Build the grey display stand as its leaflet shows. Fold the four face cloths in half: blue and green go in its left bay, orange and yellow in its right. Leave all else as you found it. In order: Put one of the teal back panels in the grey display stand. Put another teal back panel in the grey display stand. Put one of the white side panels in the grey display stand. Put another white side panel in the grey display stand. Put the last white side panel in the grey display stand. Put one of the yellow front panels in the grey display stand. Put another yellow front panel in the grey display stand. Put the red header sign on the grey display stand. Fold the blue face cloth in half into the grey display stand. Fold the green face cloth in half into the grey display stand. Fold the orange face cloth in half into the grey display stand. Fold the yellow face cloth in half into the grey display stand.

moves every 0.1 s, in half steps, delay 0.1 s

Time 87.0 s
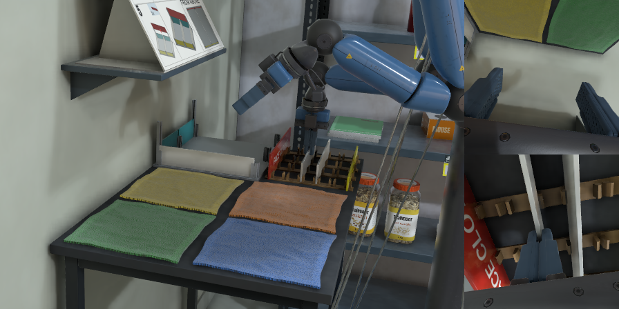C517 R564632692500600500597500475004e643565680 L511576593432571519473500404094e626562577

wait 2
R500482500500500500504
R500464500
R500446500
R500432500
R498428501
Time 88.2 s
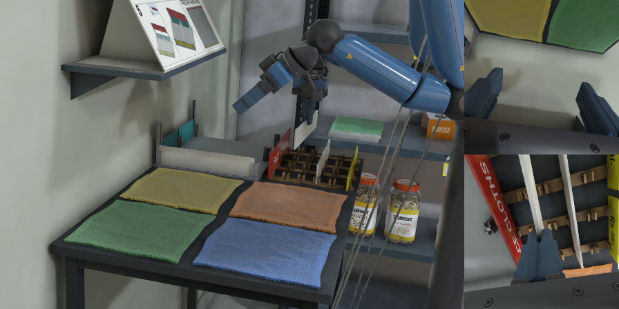C517 R559608693500600500594500465004e638567681 L511576593432571519473500404094e626562577

R451498514500532500500
R451498514500532500500
R452496511500532500500
R452496511501532502500
R453498513501532502500
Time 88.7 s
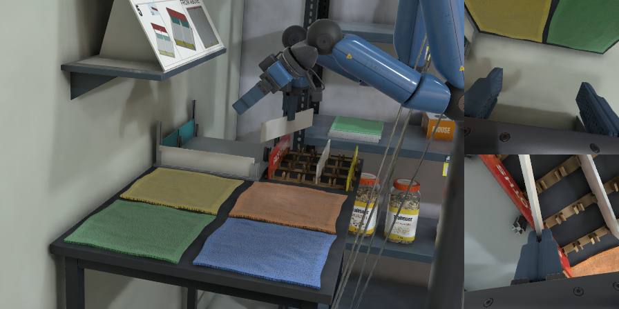C517 R546608696500600500578499438004e624568683 L511576593432571519473500404094e626562577

R453498513500532500500
R453498513500532500500
R453498513500532500500
R455498512500532500500
R457498511501532502500
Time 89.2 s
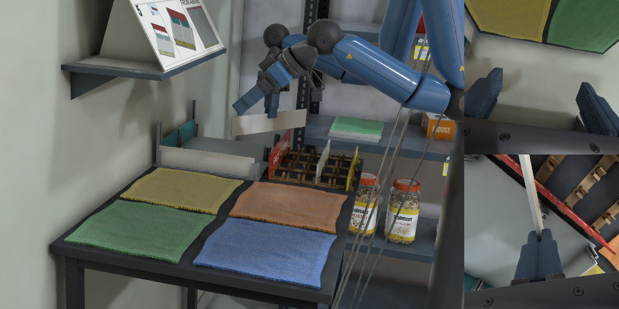C517 R533608699501600500555499417004e610567685 L511576593432571519473500404094e626562577

R458500510501532502500
R458502510501532502500
R459500512500532500500
R458500513498532501500
R458502513499532503500
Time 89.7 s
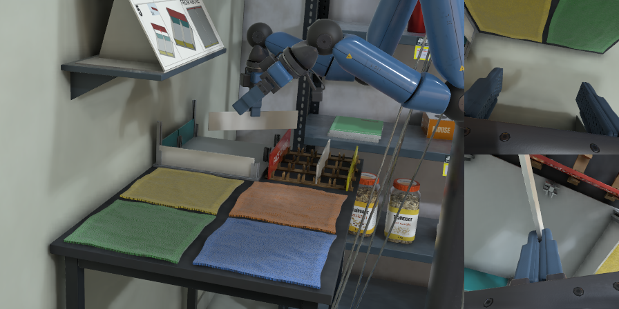C517 R521608702500600500527500404004e599565687 L511576593432571519473500404094e626562577

R459502512501532502500
R459500512501532502500
R458500510501532502500
R458500510500532500500
R458504510500530500500
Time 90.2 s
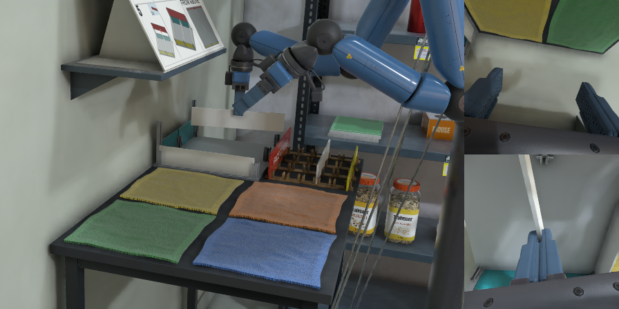C517 R509609706499600500495500400004e589562690 L511576593432571519473500404094e626562577

R461518511501526502500
R467534511500520504500
R475538507500514504500
R482532504
R492518502501502502500
